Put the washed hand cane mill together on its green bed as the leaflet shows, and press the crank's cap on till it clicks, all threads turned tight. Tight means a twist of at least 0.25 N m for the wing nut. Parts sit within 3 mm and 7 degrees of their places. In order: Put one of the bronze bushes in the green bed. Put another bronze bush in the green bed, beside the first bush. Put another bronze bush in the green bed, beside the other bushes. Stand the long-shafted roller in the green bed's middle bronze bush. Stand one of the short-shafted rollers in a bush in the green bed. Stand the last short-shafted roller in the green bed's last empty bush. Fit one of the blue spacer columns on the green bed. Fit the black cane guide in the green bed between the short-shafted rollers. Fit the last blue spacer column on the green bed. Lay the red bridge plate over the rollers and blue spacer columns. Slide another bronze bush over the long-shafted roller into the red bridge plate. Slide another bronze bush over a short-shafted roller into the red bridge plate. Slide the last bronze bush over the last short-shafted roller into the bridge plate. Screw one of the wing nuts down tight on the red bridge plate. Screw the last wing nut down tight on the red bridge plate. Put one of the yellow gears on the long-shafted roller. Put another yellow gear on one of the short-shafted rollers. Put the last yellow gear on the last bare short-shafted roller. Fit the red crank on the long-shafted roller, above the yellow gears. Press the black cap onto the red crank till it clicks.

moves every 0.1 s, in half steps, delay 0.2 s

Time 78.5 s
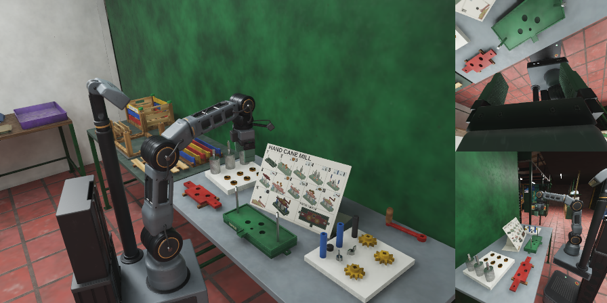C524 R507637555501600500528500404094e439609508

hold
R500496500
R500486500e500486500
R500474500e500472500
R500462500e500460500
R500452500e502458501
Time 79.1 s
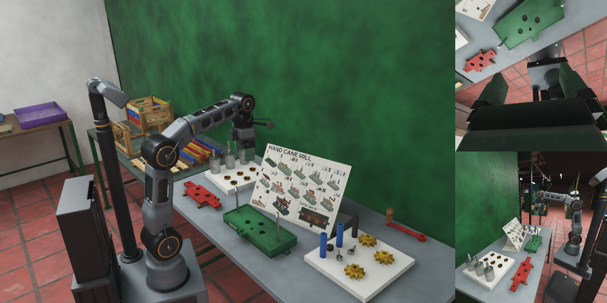C524 R507635556501600500528500404094e439608508

R500446500e502456501
R500450500e502456501
R500454500e500456500
R500458500e500456500
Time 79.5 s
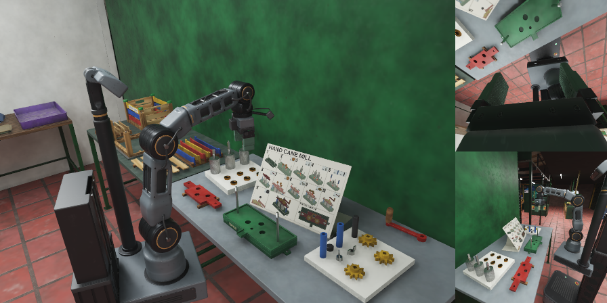C524 R507625556500600500528500404094e439599508

R500458500e500456500
R501458498e500456500
R501456498e500456500
R500454500e500456500
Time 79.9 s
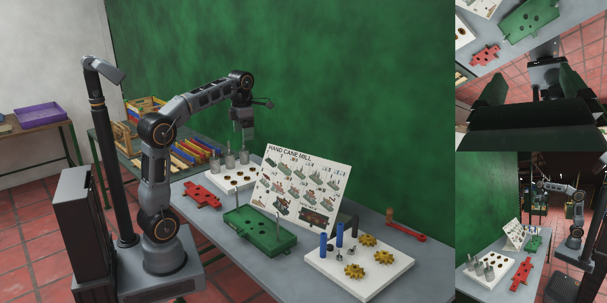C524 R507617556500600500528500404094e439590508

R500456500e500456500
R500458500e500456500
R500458500e500456500
R500462500e498456499
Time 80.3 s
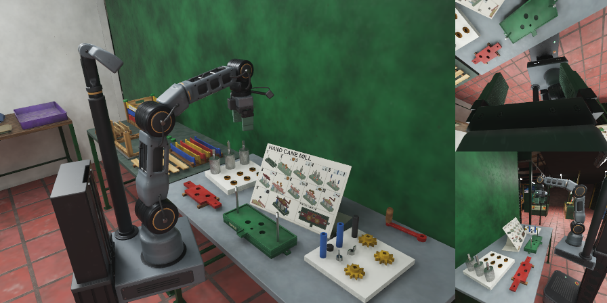C524 R507606555500600500528500404094e439581508

R500474500e496460498
R500488500
hold
hold
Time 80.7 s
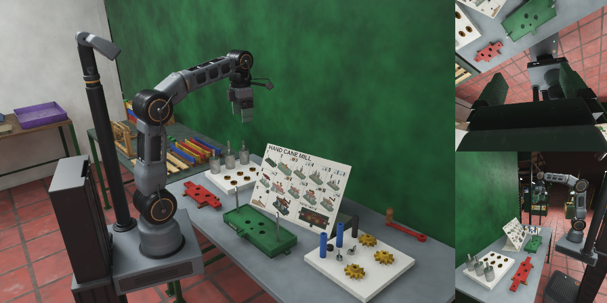C524 R507600555501600500528500404094e439572508

hold
hold
B499500498
B493500491
B485500480
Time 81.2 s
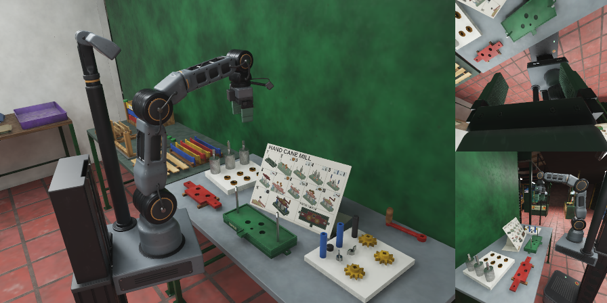C524 R507600556501600500528500404094e439571508

R497498496 B476501466
B467501455
B459502445
R496498499 B453503437
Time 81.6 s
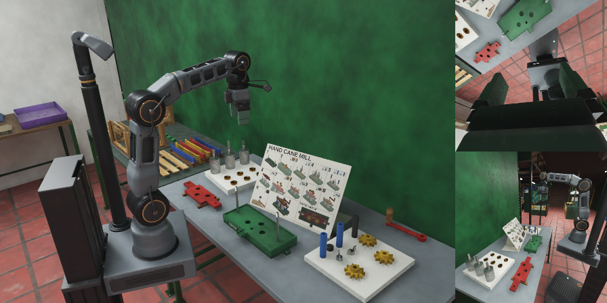C524 R504600547500600500521500402094e434571505

B448503429
B444504426
B441504422
R500498500 B440505420
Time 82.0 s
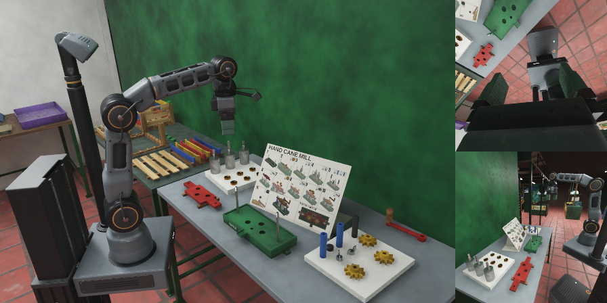C524 R494600528501600500505500400094e416571498

B440504422
B442504425
B446504429
B451503434
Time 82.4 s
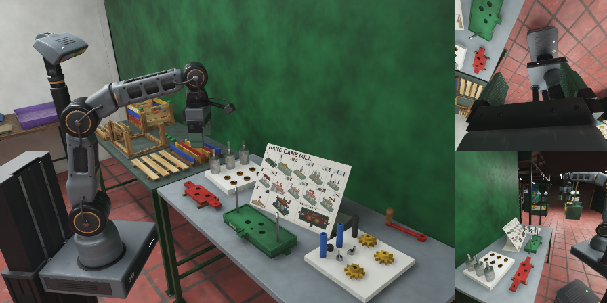C524 R471599502501600500479500402094e392571493

B458503445
B465502455
B473502465
R502502502 B481501477
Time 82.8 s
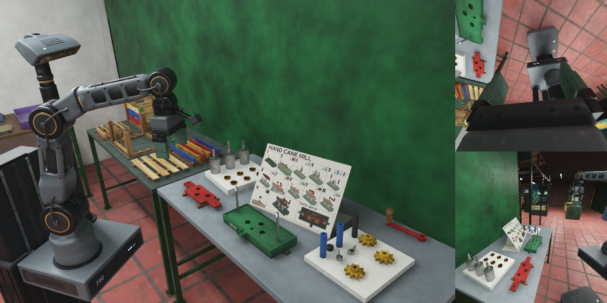C524 R452599488501600500461500408094e371571494

B491501489
R502500501 B498501500
B501501508
B500501516
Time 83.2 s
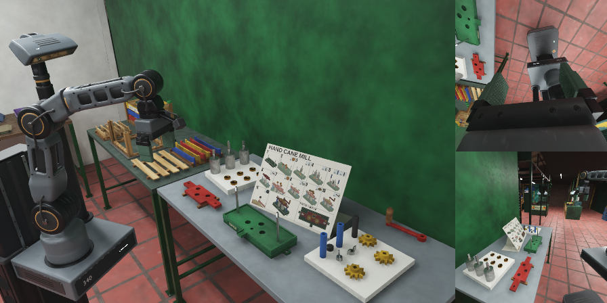C524 R444599485501600500456500410094e363571496

B500501525
R499500502 B500501534
B500501542
B500501549
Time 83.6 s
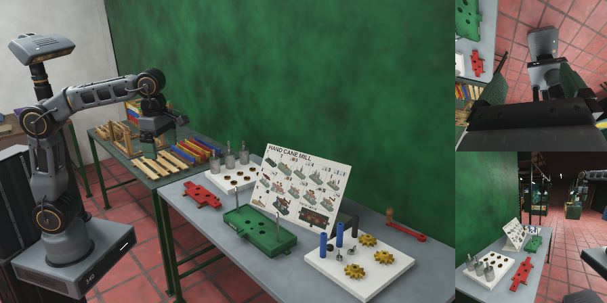C524 R446599491501600500461500408094e363571497

B500501556
B500501562
B500501568
R500500502 B500501573
